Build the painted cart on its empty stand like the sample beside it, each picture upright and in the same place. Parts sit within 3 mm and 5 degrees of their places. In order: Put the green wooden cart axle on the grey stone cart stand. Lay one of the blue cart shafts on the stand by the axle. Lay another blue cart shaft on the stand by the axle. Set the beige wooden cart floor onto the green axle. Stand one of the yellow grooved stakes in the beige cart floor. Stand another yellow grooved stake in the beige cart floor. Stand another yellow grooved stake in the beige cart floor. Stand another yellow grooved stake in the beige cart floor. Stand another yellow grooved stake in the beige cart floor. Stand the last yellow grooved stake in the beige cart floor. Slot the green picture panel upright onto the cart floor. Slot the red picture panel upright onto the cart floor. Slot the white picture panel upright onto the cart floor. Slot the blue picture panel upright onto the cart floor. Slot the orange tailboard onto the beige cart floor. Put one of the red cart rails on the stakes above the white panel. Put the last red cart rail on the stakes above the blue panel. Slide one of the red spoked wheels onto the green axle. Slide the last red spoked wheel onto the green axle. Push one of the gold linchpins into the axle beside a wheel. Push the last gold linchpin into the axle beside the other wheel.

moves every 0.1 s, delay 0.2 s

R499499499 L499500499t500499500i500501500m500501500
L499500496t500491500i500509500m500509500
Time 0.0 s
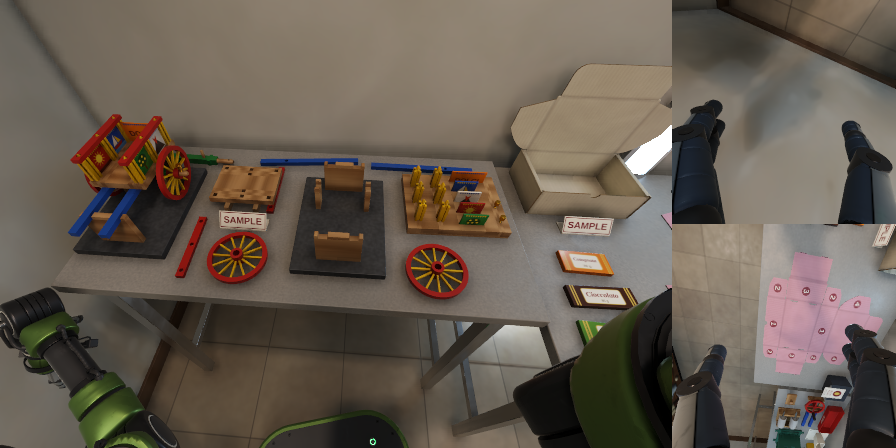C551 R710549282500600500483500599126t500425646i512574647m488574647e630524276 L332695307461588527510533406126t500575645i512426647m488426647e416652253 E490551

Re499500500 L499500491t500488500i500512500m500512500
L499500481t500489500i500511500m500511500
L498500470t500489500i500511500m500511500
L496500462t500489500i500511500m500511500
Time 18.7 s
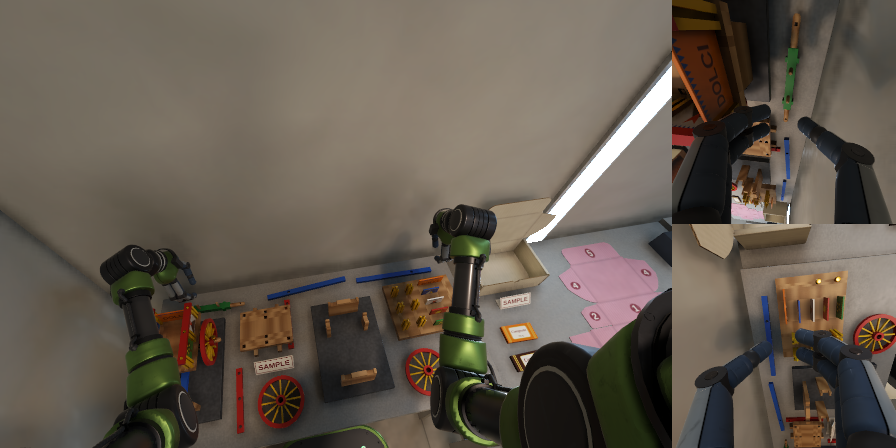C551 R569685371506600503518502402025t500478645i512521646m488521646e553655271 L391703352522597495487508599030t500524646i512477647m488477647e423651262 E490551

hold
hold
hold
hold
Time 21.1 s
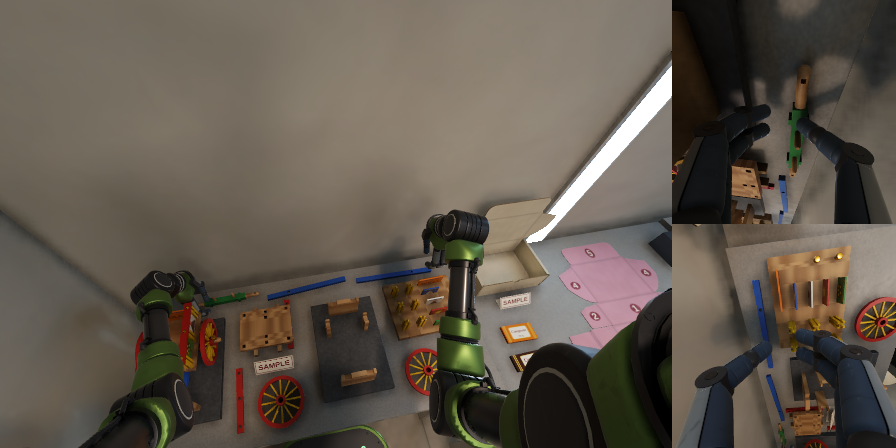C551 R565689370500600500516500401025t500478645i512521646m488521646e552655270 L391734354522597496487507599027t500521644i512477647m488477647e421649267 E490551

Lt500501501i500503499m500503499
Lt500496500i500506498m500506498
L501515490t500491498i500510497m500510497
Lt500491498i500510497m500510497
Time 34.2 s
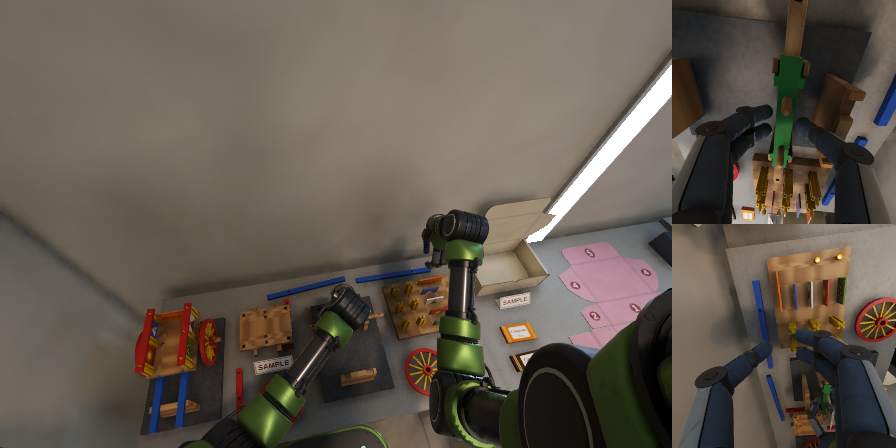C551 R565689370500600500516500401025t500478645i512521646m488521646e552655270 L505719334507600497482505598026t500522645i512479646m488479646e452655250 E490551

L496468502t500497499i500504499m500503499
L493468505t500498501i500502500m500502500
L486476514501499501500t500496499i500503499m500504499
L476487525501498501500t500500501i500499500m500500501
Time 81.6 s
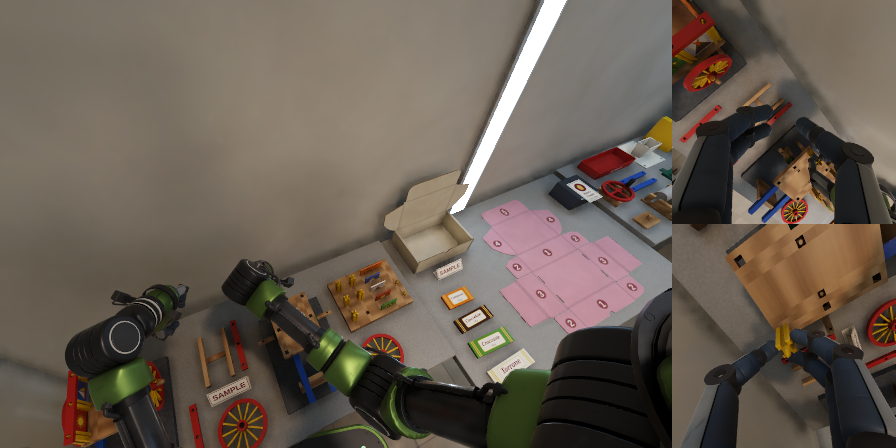C551 R450700341499600495500495400009t500486645i512515648m488509646e519650274 L406667319481594530535478591026t500522645i512480646m488479646e448656218 E490551

Rt500494500i500505499m500508500
Ri500503500m500508501
hold
hold
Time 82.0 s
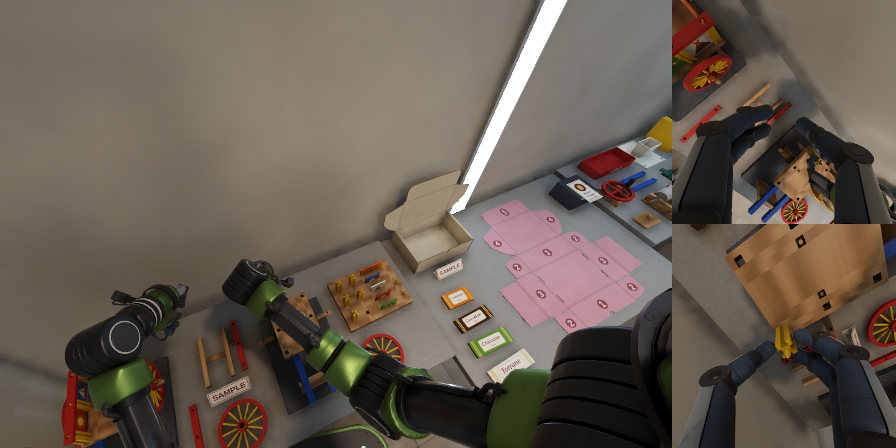C551 R450701341499600495500495400019t500481645i512519646m488515646e519650274 L406667319481594530535478591026t500522645i512480646m488479646e448656218 E490551

hold
R501497499t500497501i500502500m500504500
R501493500
R501486500
R502477501t500499500m500501500
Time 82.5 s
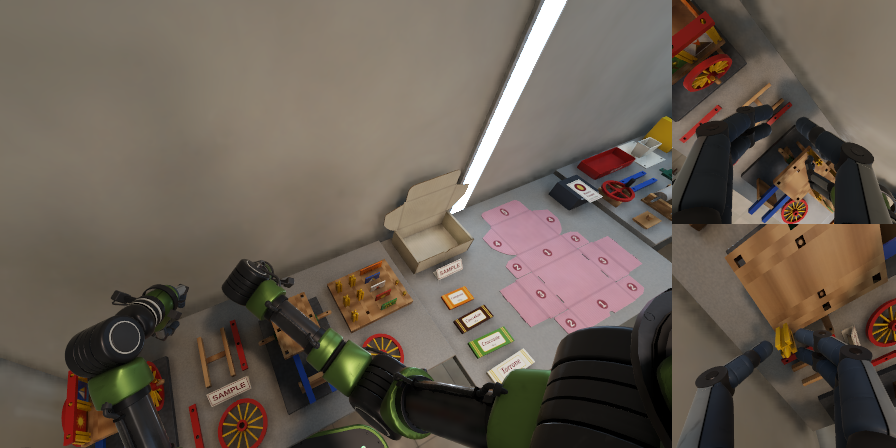C551 R450700341499600495500495400026t500478645i512521647m488521647e519650274 L406667319481594530535478591026t500522645i512480646m488479646e448656218 E490551

R507474501
R517478501
R532490500
R548504500501501500500
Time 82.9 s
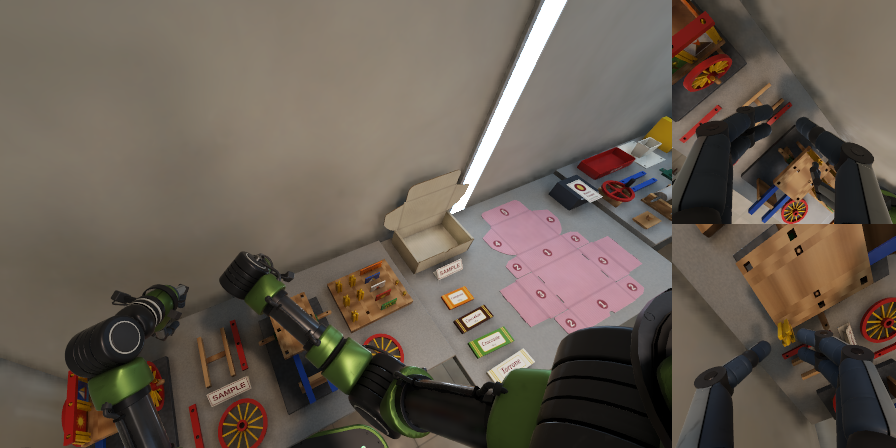C551 R451693341499600495500495400028t500477646i512522647m488523647e519649274 L406667319481594530535478591026t500522645i512480646m488479646e449656218 E490551

R561516501
R568522501502502499500
R571525500
R571525500502502499500
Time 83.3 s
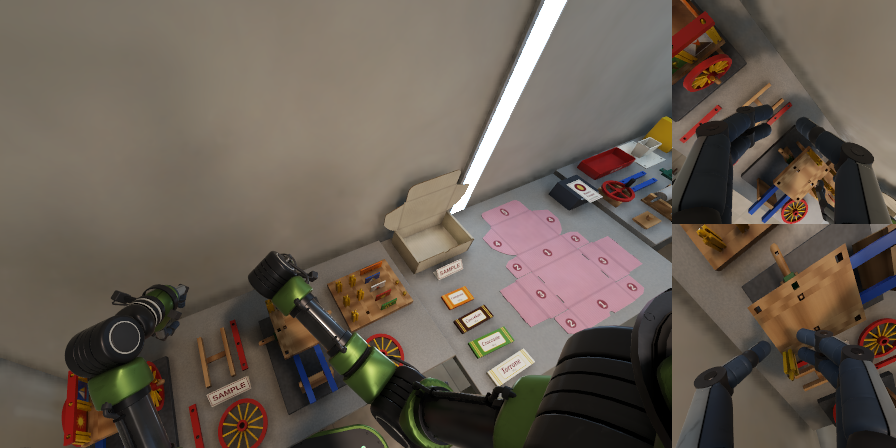C551 R468695342499600496499496400029t500477646i512522647m488523647e528653270 L406667319481594530535478591026t500522645i512480646m488479646e449656218 E490551

R568525500502502499500
R564523500
R557521500502501499500
R549517500
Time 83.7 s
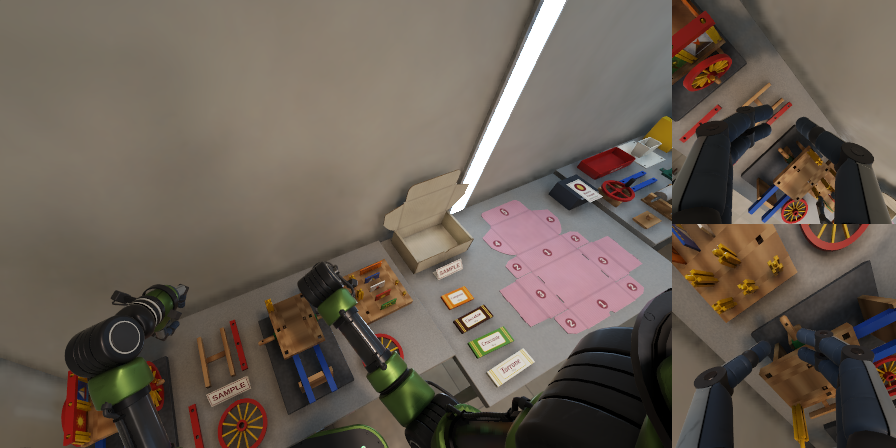C551 R492704342500600498497498400029t500477646i512522647m488523647e543657259 L406667319481594530535478591026t500522645i512480646m488479646e448656218 E490551

R538513500
R526509500501501499500
R515505499
R507502499
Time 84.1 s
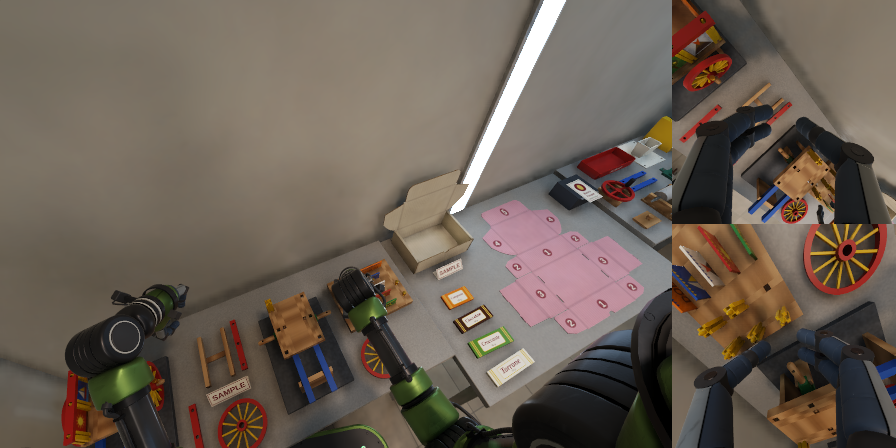C551 R508710343500600499496499400029t500477646i512522647m488523647e549658250 L406667319481594530535478591026t500522645i512480646m488479646e448656218 E490551

hold
hold
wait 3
R499500499
hold
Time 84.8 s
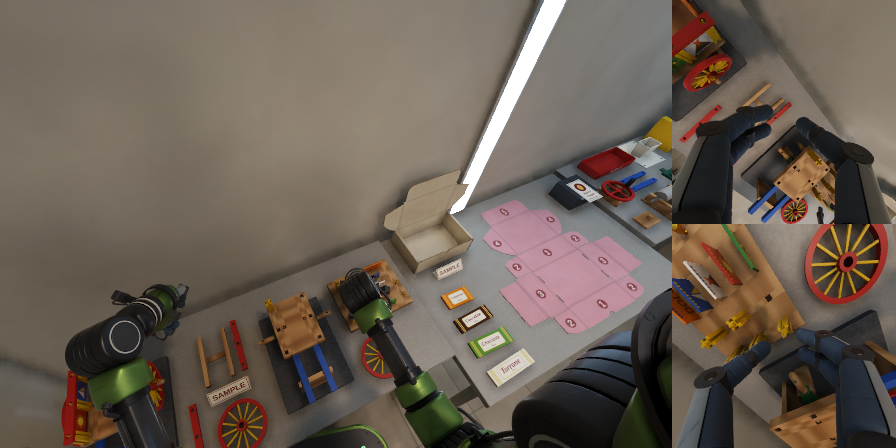C551 R511711343501600500495500400029t500477646i512522647m488523647e550658249 L406667319481594530535478591026t500522645i512480646m488479646e448656218 E490551

hold
hold
R500503500
R500509500
R500518500
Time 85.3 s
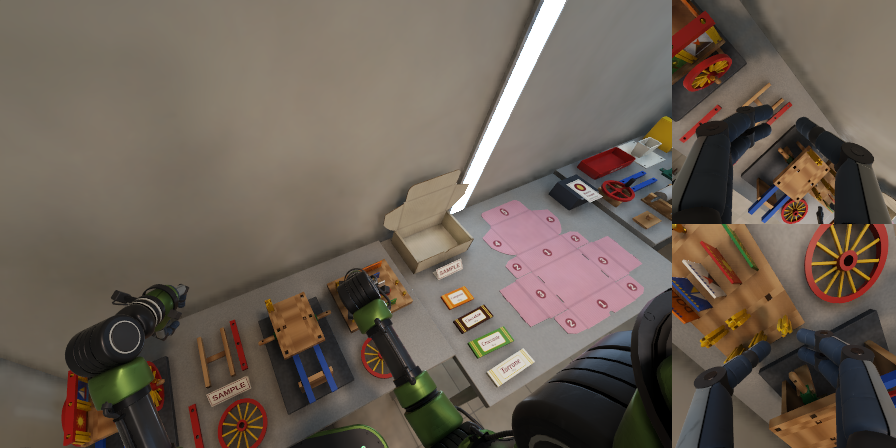C551 R511711343501600500495500400029t500477646i512522647m488523647e550658249 L406667319481594530535478591026t500522645i512480646m488479646e448656218 E490551

R500525500501499501500
R501528500
R501526499
R501519499
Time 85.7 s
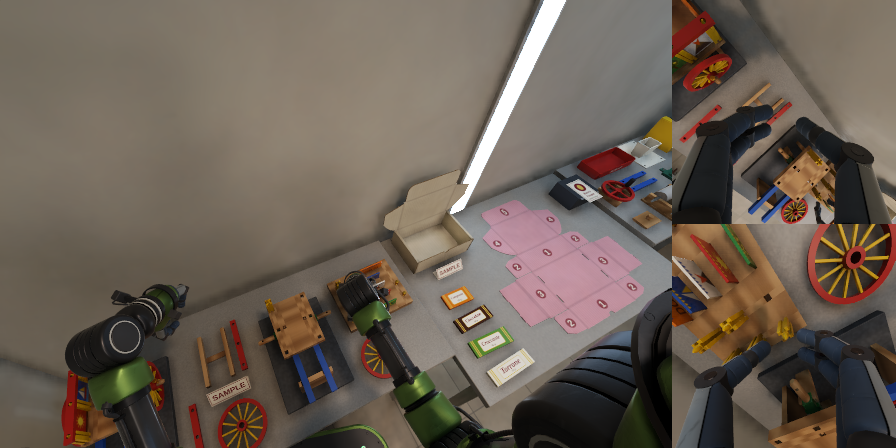C551 R511716343501600500496500400029t500477646i512522647m488523647e550658249 L406667319481594530535478591026t500522645i512480646m488479646e448656218 E490551

R500511499t500505500i500496500m500496500
Rt500512500i500488500m500488500
R500501499t500503499i500498499m500498499
Rt500502500i500498500m500498500
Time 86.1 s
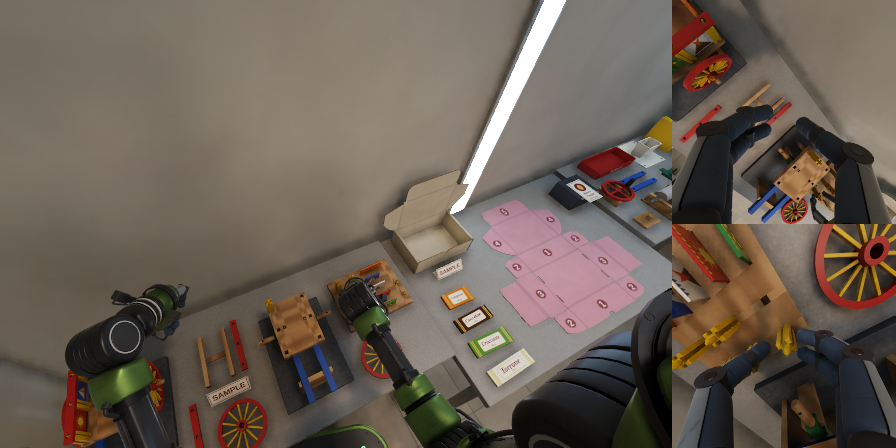C551 R511724343500600500496500400027t500478646i512522647m488522647e550658249 L406667319481594530535478591026t500522645i512480646m488479646e448656218 E490551

Rt500501500i500499500m500499500
Rt500506499i500496500m500496500
Rt500503500i500497500m500497500
Rt500501500i500499500m500498500
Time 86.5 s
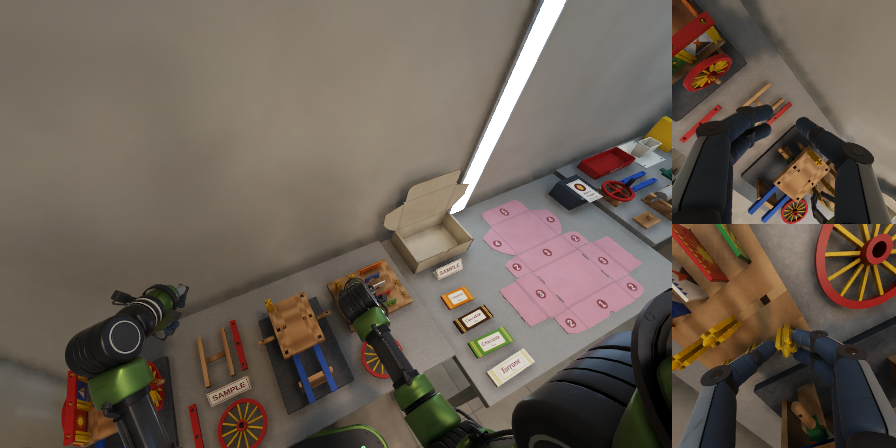C551 R511724343500600500496500400016t500483646i512517647m488517647e550658249 L406667319481594530535478591026t500522645i512480646m488479646e448656218 E490551

Rt500502499i500497499m500499499
Rt500506498i500494498m500496499
Rt500508497i500493497m500495498
R500495499i500493497
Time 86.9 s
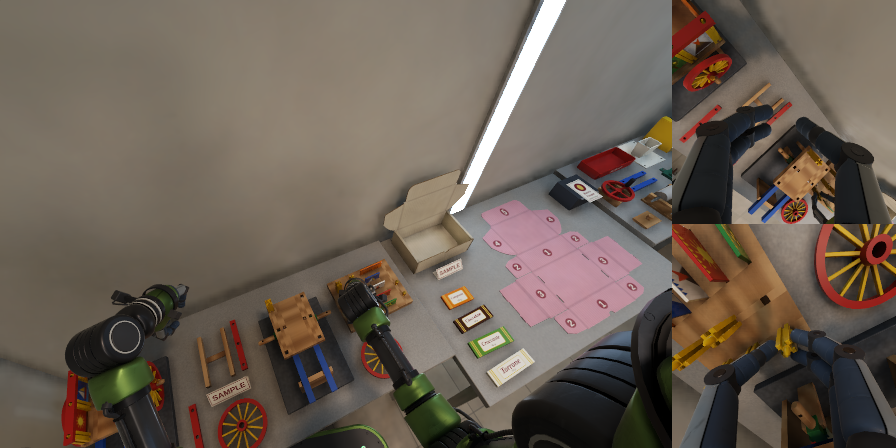C551 R511724343500600500496500400012t500486645i512516647m488514646e550658249 L406667319481594530535478591026t500522645i512480646m488479646e448656218 E490551

R500489499t500507497i500491497m500496499
R500477499m500497499
R498467498
R491459496t500505498m500499499
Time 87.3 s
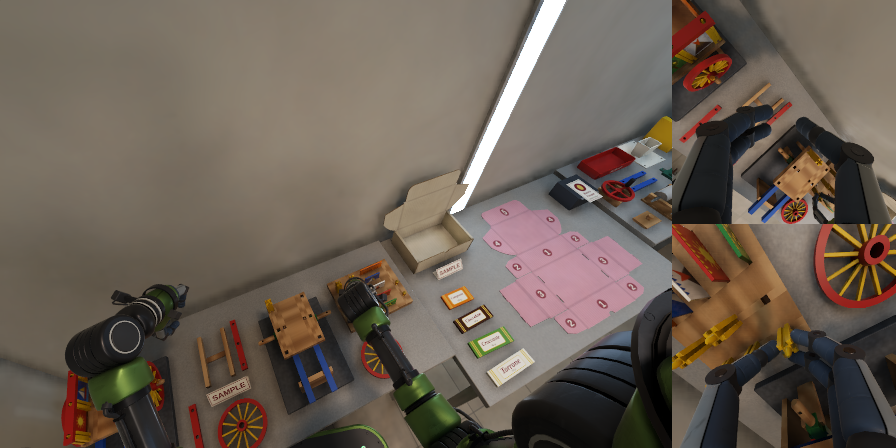C551 R511723343500600500496500400008t500488645i512515646m488510645e550658249 L406667319481594530535478591026t500522645i512480646m488479646e448656218 E490551

R480456492t500503499i500492498m500501500
R465454488
R453454484t500504499m500499500
R444457481t500505498i500492497m500498500
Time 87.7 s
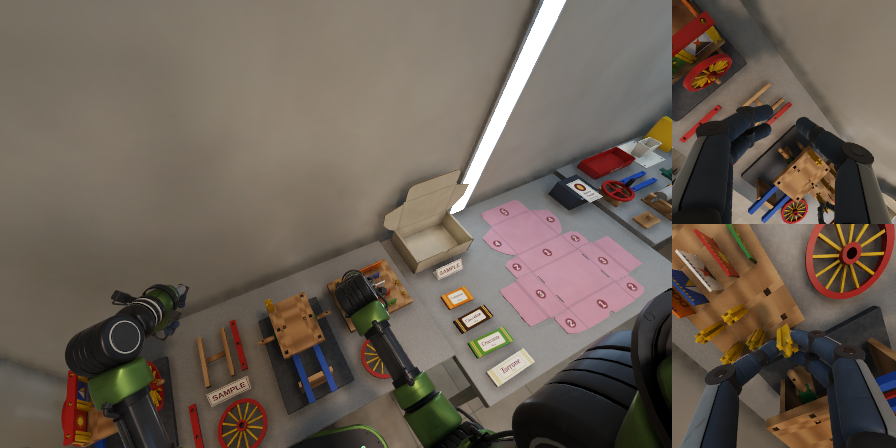C551 R508710342500600501496501400008t500488645i512515647m488510645e550658249 L406667319481594530535478591026t500522645i512480646m488479646e448656218 E490551

R439463479t500506498i500491497
R435472478t500507497m500498499
R433482477m500498499
R436490477i500490496
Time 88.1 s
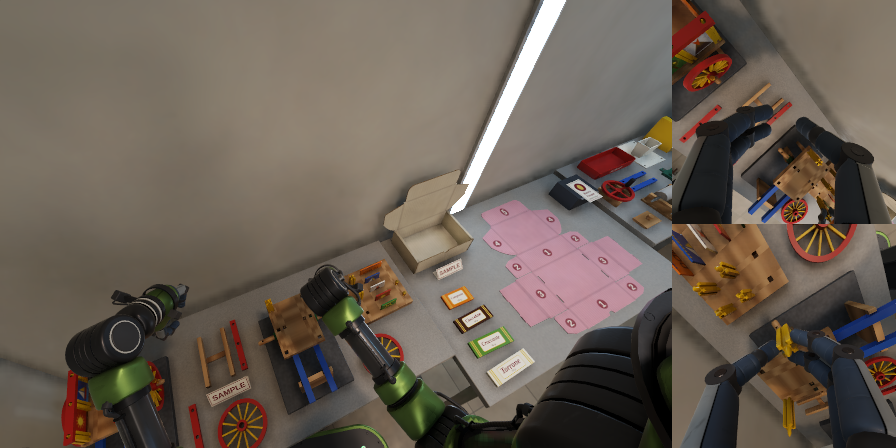C551 R489695336501600501496501400008t500487645i512515647m488510645e545657255 L406667319481594529535478591026t500522645i512480646m488479646e448656218 E490551

R442496479
R454500484
R467504488
R481507492
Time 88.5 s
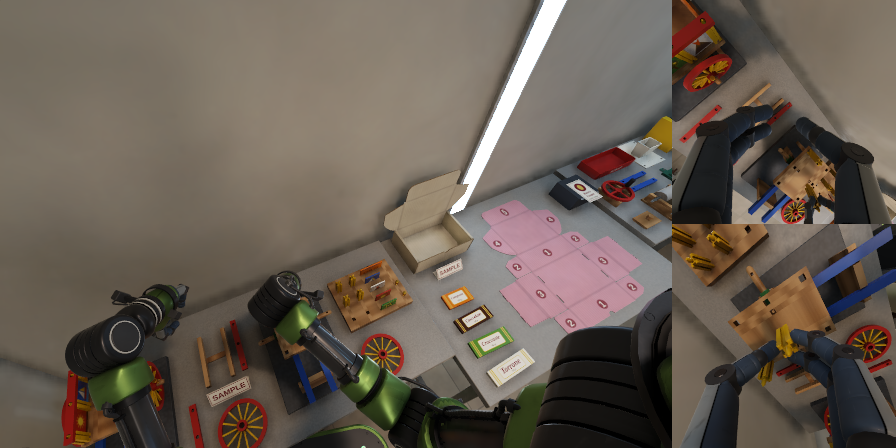C551 R467690329501600501496501400007t500488644i512515647m488510645e534656262 L406667319481594530535478591026t500522645i512480646m488479646e448656218 E490551

R491509496
R498509498
R500507499500500501500
R501505499
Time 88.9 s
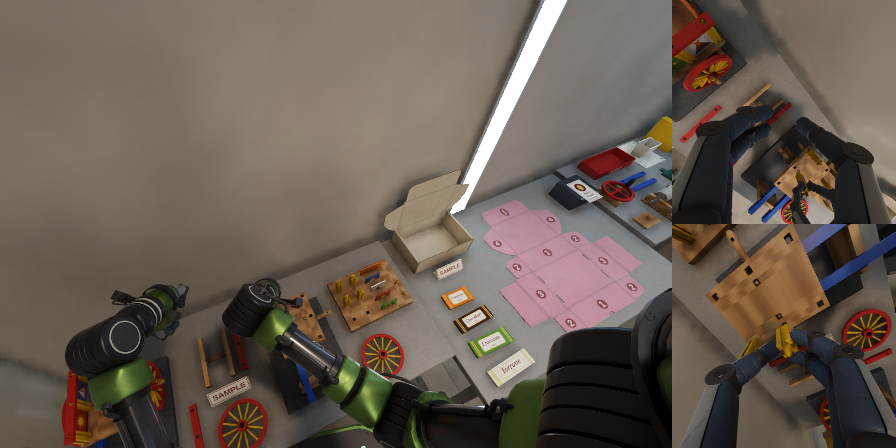C551 R457693325501600500496500400007t500488644i512515647m488510645e529654264 L406667319481594530535478591026t500522645i512480646m488479646e448656218 E490551

R501503499
hold
hold
hold
